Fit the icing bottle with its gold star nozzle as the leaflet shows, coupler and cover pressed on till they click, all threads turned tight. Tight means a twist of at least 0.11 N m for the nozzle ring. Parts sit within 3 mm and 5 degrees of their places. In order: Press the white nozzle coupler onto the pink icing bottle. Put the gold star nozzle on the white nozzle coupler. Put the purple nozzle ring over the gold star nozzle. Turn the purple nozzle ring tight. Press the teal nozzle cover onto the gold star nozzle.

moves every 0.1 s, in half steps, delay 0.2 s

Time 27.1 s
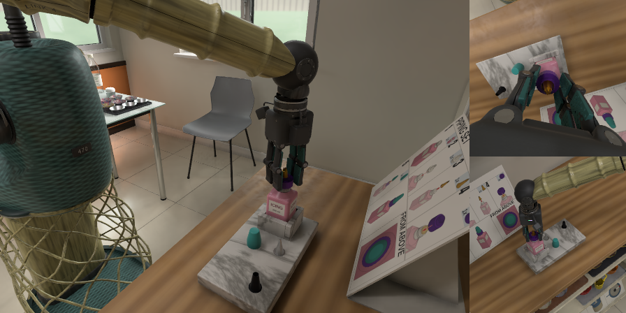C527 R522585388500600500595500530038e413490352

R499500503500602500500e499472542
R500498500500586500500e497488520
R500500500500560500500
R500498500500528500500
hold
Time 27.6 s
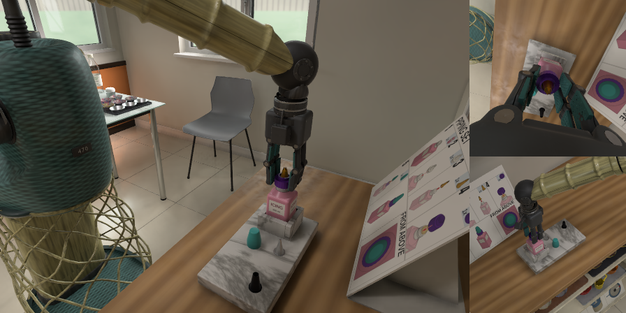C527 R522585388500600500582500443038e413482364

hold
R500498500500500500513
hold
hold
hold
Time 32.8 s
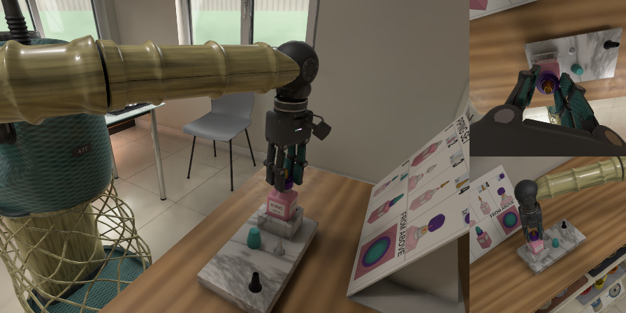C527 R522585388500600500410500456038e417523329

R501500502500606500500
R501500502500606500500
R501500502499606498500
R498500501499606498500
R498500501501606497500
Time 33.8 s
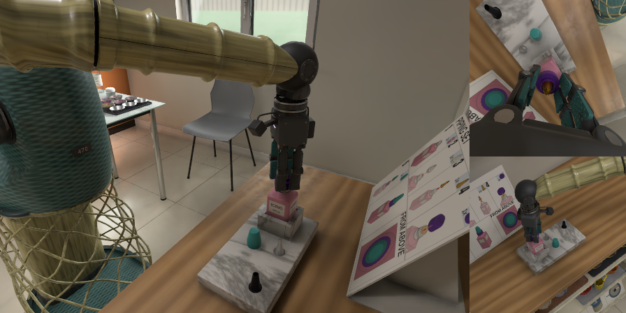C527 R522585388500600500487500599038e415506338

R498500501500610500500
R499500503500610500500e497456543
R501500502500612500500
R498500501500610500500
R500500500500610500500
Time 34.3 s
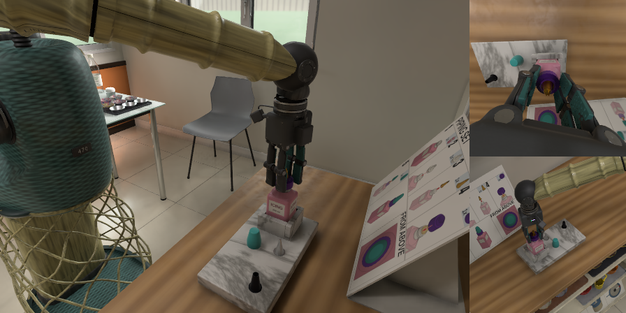C527 R522585388500600500584500554038e413495347

R498500501500612500500
R499500503500612500500
R499500503500604500500e499462560
R498500501500586500500
R498500501500562500500
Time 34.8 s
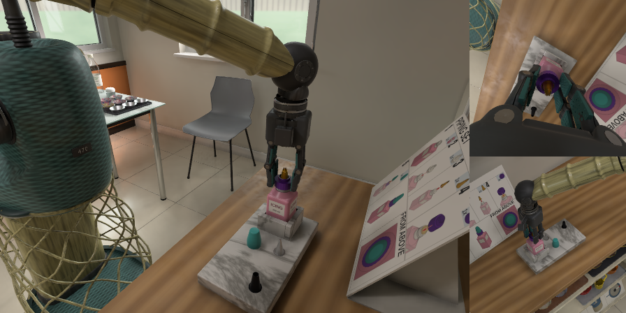C527 R522586388500600500589500454038e413485360

R500500500500530500500
R500500500500508500500
hold
hold
R500500500500500500513
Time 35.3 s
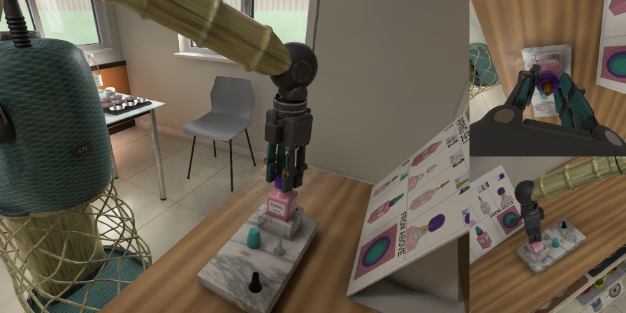C527 R522586388501600500558500419038e413480368

hold
hold
hold
R499498503500490500500
R498498501500464500500
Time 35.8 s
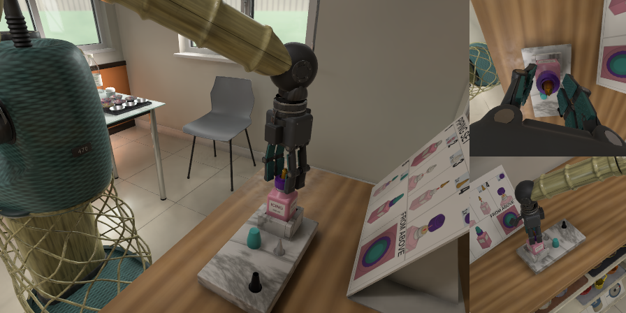C527 R522586388501600500558500418051e413481368

R500500500498436501500
R501500497498414501500
R502500499500400500500
R500500500500394500500
R498500501500392500500
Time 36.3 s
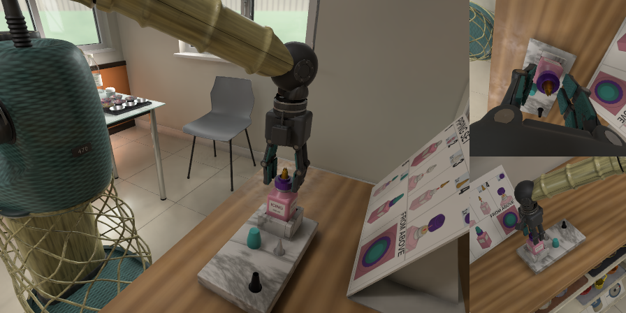C527 R522586388500600499591500459051e413484361

R500500500500392500500
R500500500500394500500e503536461
R500500500498392501500
R500500500498392501500
R500502500500392500500
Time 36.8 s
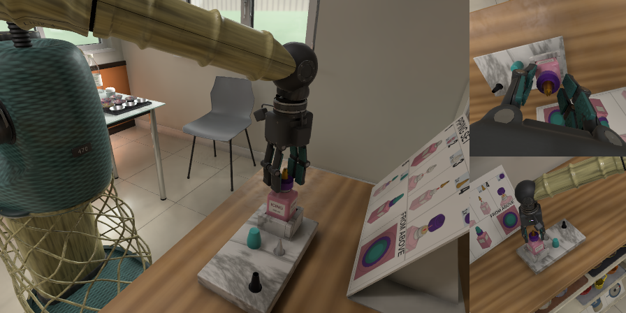C527 R522585388500600500583500556051e413495347

R500500500500392500500
R500500500500392500500
R501500502498392501500
R500500500498394501500
R500500500500392500500
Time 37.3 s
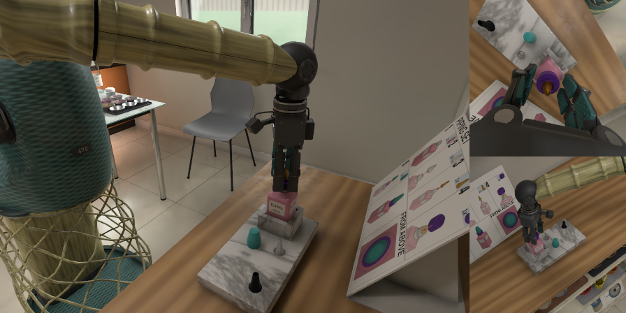C527 R522585388500600500496500600051e414506338

R498502501500392500500
R500500500500394500500
R500500500498392501500
R501500502498392501500
R501502502498396501500
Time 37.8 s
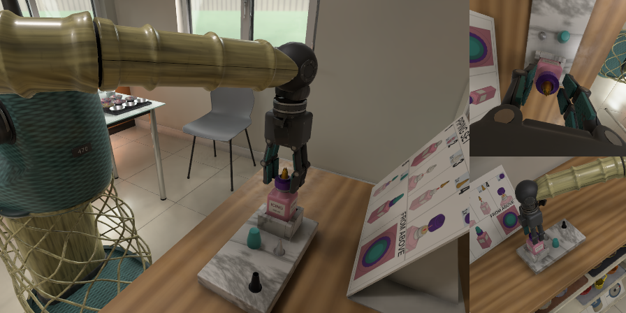C527 R522586388500600500419500559051e415515332

R500500500500396500500
R498500501500396500500
R500500500498398501500
R500500500498398501500
R501500502498398501500
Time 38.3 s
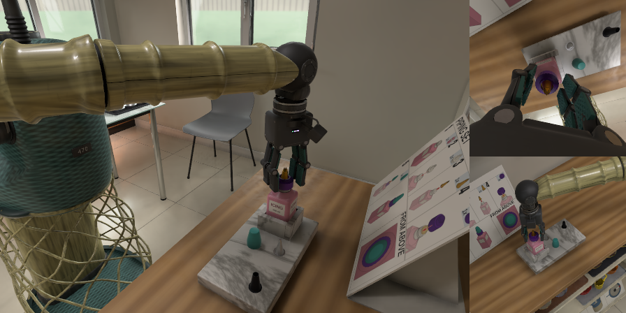C527 R522585388501600500407501464051e417523329

R500500500498398501500
R500500500500398500500
R500500500500412500500
R498500501498430501500
R498500501498458501500
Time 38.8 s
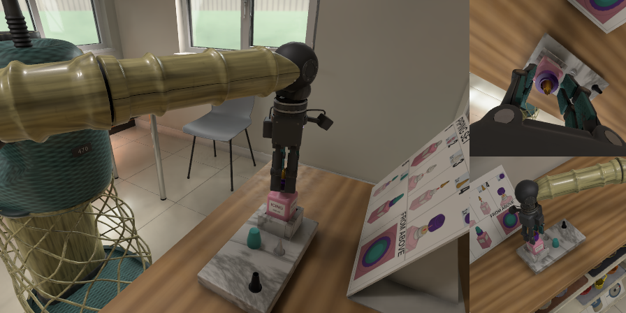C527 R522585388500600500484500401051e418529327

hold
R501500502500498500500
R501498502500500500483
hold
hold
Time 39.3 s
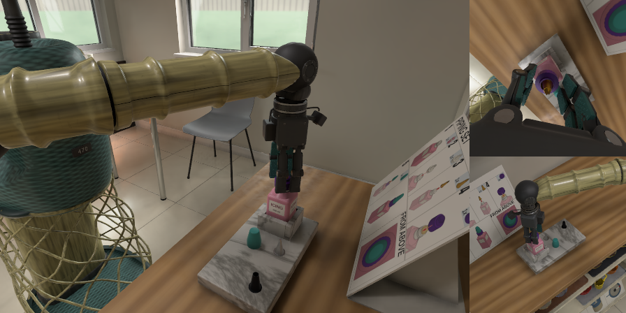C527 R522586388500600500510500400051e418531326

hold
hold
R500500500500500500495
hold
hold
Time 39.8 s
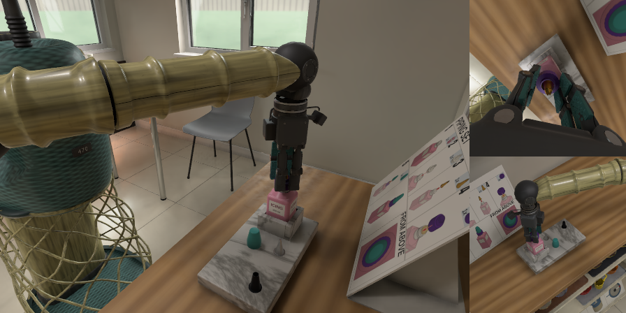C527 R522585388500600500510500400038e418531327

R500500500500528500500
R500500500500558500500
R500500500502582499500
R500500500502598499500
R500500500502604499500
R500500500500606500500
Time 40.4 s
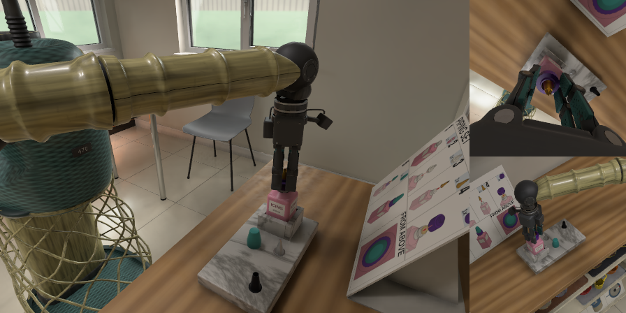C527 R522585388500600500481500402038e418529327

R500500500499606498500
R500500500501606497500
R500500500501606497500
R500500500502606499500
R501500502500606500500
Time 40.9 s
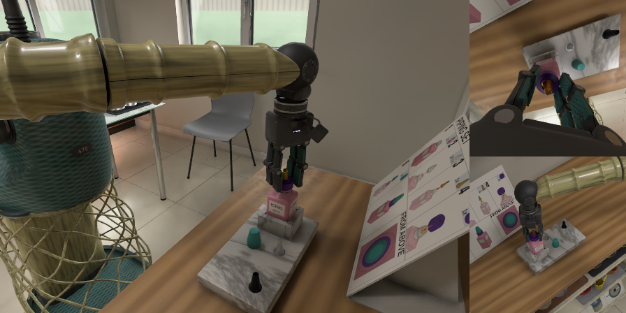C527 R522586388500600500404500471038e417522329

R499500503499606498500
R499500503499606498500
R500500500501606497500
R500500500501606497500
R500500500500606500500
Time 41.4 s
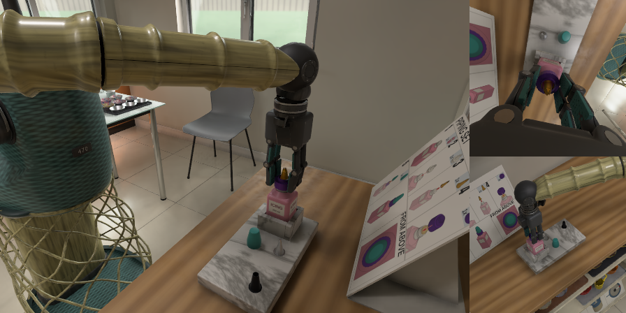C527 R522586388500600499423500564038e416514333

R500500500500606500500
R500500500499608498500
R498500501499610498500
R498500501500612500500
R500500500500612500500
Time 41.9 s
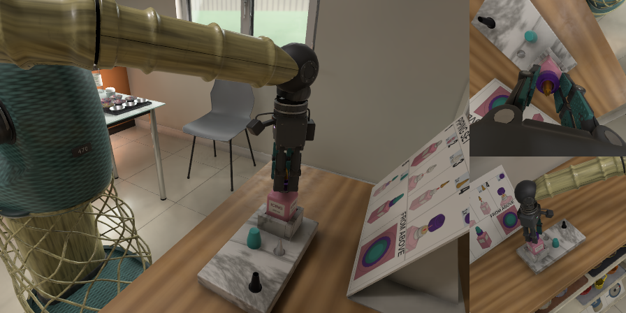C527 R522586388500600500513500599038e415506338

R501500502500610500500
R499500503500612500500e498454545
R499500503500612500500
R499500503500612500500
R499500503500610500500
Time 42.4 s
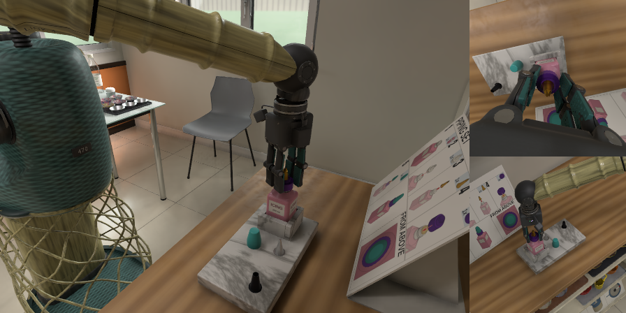C527 R522586388500600500592500539038e414495347

R499500503500606500500
R499498503500590500500
R499498503500564500500
R499498503500534500500
hold
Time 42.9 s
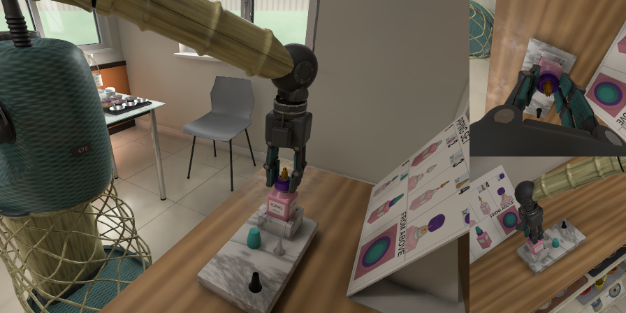C527 R522586388500600500585500447038e413485360

hold
R498498501500502500511
hold
hold
hold
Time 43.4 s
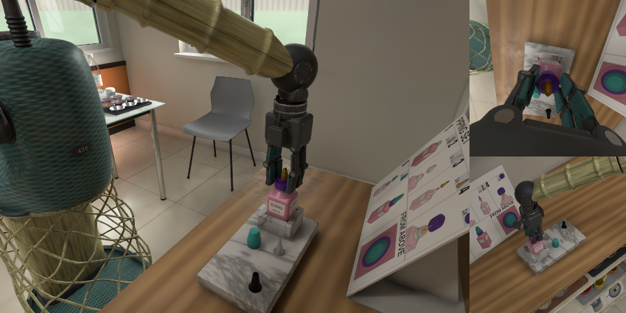C527 R522586388500600500577499436039e413484362

hold
R501482502
R501458502
R498442501
R497440499
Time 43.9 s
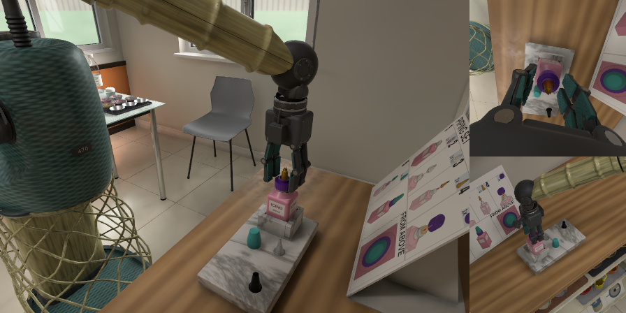C527 R522585388500600500576500435050e413483362

R491460492
R482490480500500500495
R467522466e477492479
R454542455501500502493
R449556451
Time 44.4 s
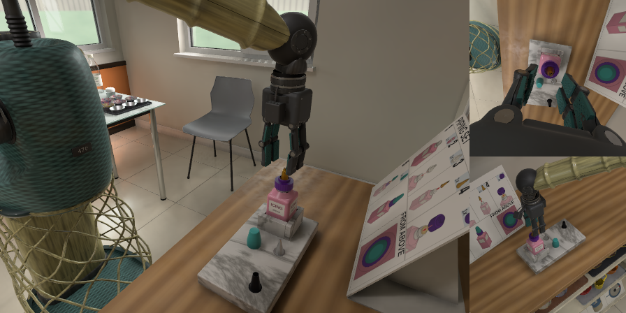C527 R519574385501600500576499435045e408479361

R450566452500500500500
R461576463
R473582476
R486574487
R494556494
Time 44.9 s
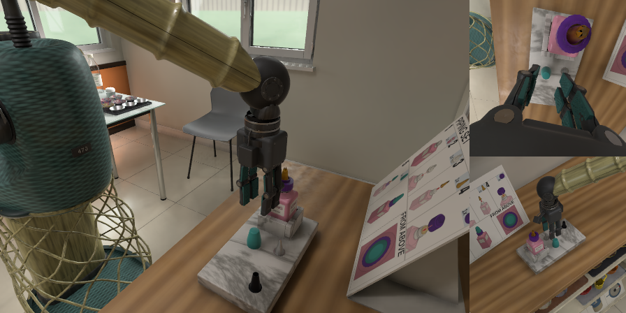C527 R507592374500600500576500435040e402480352

R497530499
hold
hold
hold
R498512497
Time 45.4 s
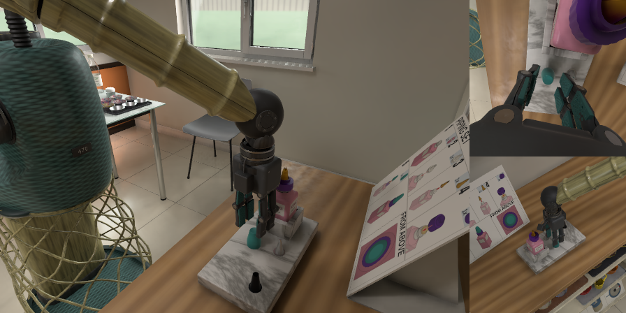C527 R506602372500600500576500435040e404484349

R497524495
R500530496
R500528500
R501516502
hold
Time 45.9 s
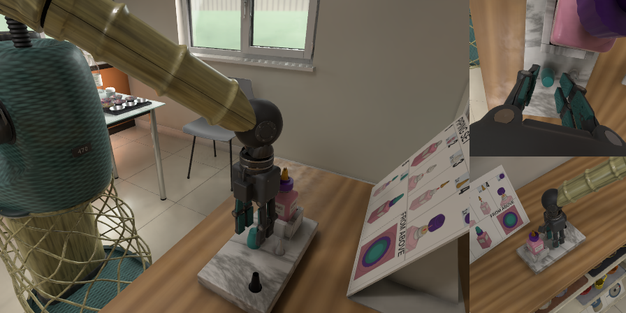C527 R506607371500600500576500435040e406485349

hold
R497500499500500500477
hold
hold
hold
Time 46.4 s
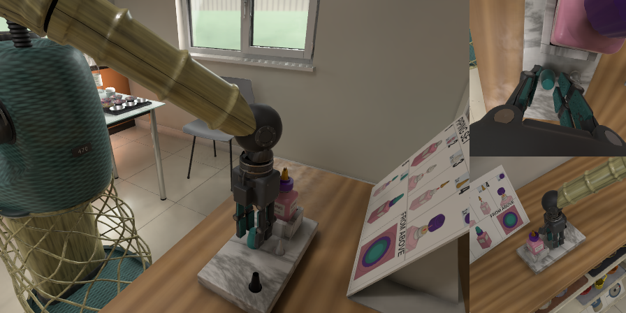C527 R506608371500600500576500435025e406486349

hold
R501500502500500500494
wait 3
R500476500
R500452500
R500432500
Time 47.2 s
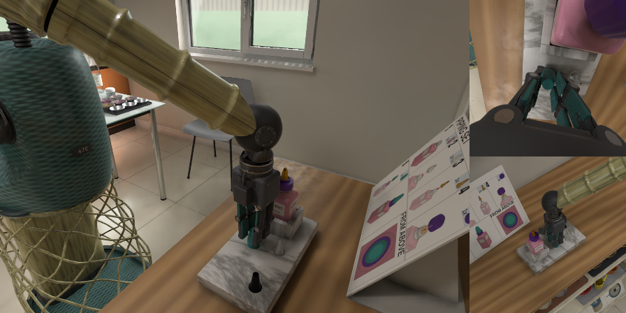C527 R506608372500600500576500435023e406486349

R498422501
R500412500
R500406500
R505404504
R510408510
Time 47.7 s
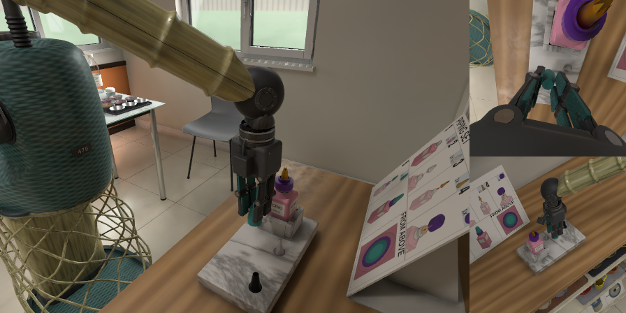C527 R506591371500600500576500435023e399479349

R526422526
R542440543
R556466555
R560488562
R550500552
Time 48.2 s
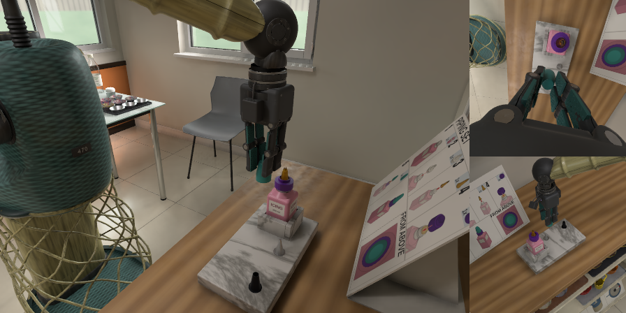C527 R511568377500600500576500435023e398474355

R537502537
R517502518
hold
hold
hold
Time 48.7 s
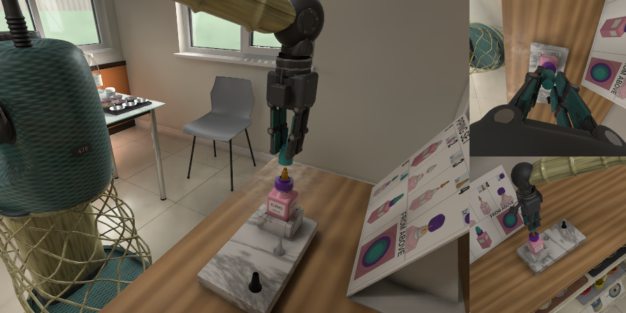C527 R522567388500600500576500435023e408478364

R500520500
R502540499
R502542499
R499532498
R498526501
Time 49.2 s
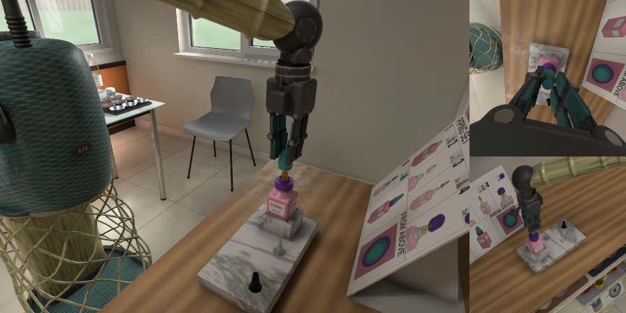C527 R522571388500600500576500435023e409479363

R500522500
hold
R500504500
hold
hold
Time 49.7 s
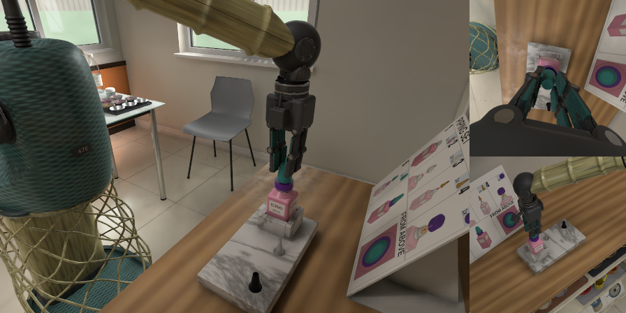C527 R522577388500600500576500435023e411481362

R500510500
R500518500
R500524500
R500528500
R500528500
R500526500499500503504
R500516500
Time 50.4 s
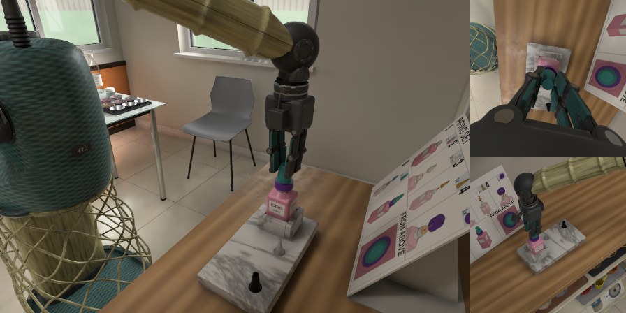C527 R522577388501600500576499435024e411481362

R500506500
R500498500
R500490500
hold
hold
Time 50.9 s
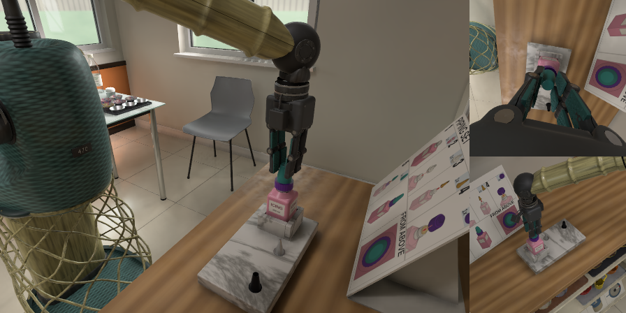C527 R522578388500600500576500435024e411481362

hold
hold
R498500501
R498504501500500500512
hold
hold
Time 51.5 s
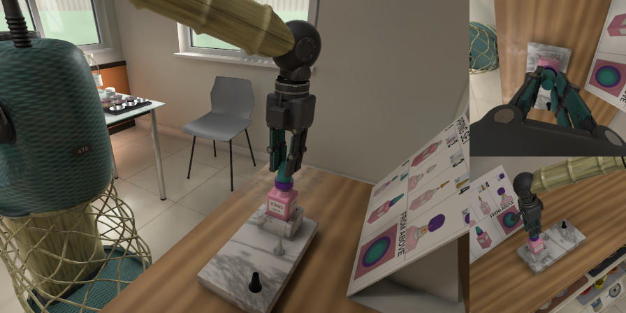C527 R522577388500600500576500435024e411481363

hold
R500496500
R500476500
R500452500e487482510
R497432502
R490424503500500500530
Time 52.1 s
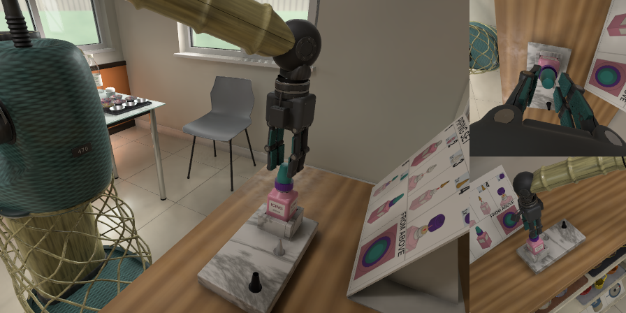C527 R522577388500600500576500435036e410481363

R472422504
R456424504500500500538
R456436507
R466456505
R483480503
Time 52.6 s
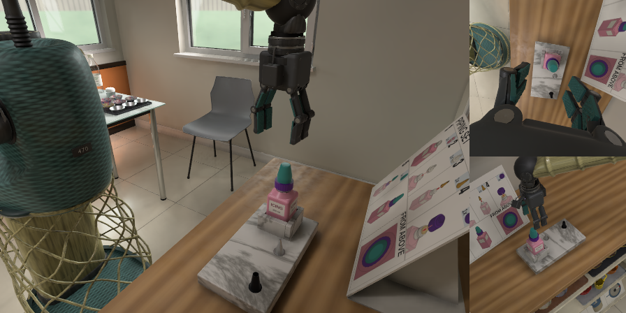C527 R517556388501600500576499435080e401472364

hold
hold
hold
hold
hold
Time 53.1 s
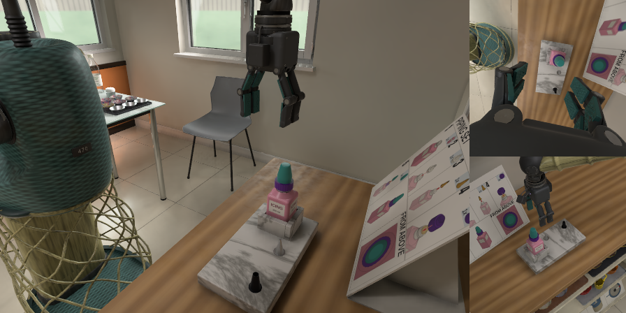C527 R512550389500600500576499435080e396469364

hold
hold
hold
hold
hold
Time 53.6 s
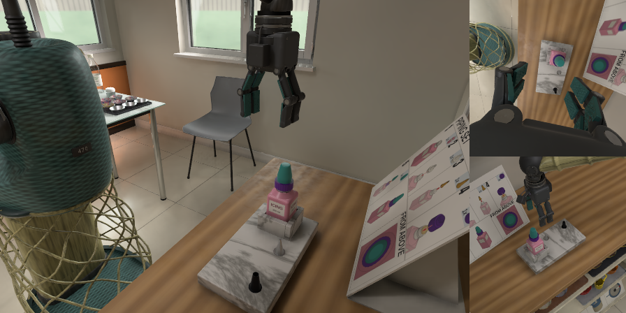C527 R512550389500600500576500435080e396469364

hold
hold
hold
hold
hold
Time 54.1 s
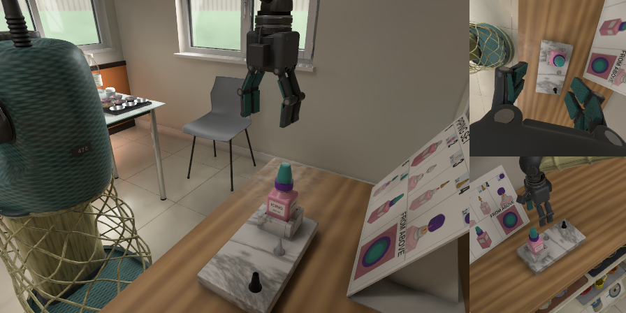C527 R512550389500600500576500435080e396469364

done
